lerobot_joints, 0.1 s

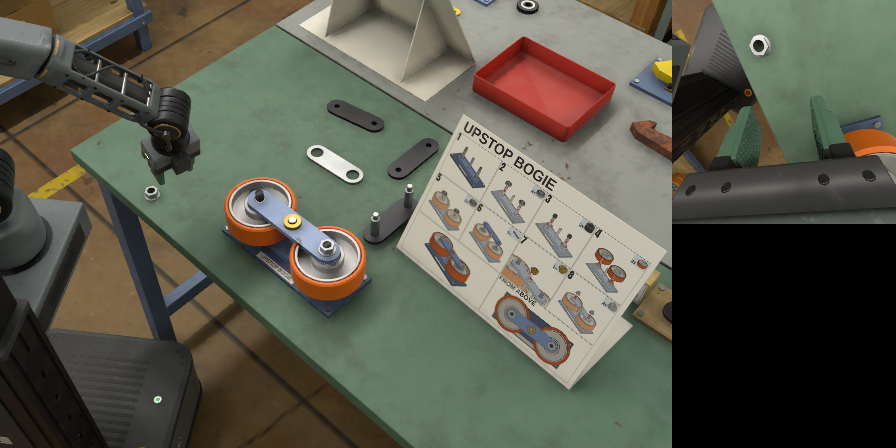R joints 71 8 125 19 55 54, 214 -293 131, 22 20 -96, 68 -73 0, 50. Torso joints 505. Base. Camera -772 -741 1229, 63 8 -78, 13 -99 0
{"j1.pos": 70.9, "j2.pos": 7.7, "j3.pos": 125.4, "j4.pos": 19.0, "j5.pos": 55.2, "j6.pos": 54.0, "grip.pos": 54, "t1.pos": 505.4, "forward.pos": 0.0, "left.pos": 0.0, "turn_left.pos": 0.0}

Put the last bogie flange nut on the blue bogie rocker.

{"j1.pos": 67.9, "j2.pos": 7.3, "j3.pos": 126.4, "j4.pos": 15.4, "j5.pos": 54.6, "j6.pos": 50.2, "grip.pos": 54, "t1.pos": 505.4, "forward.pos": -0.1, "left.pos": 0.0, "turn_left.pos": 0.0}
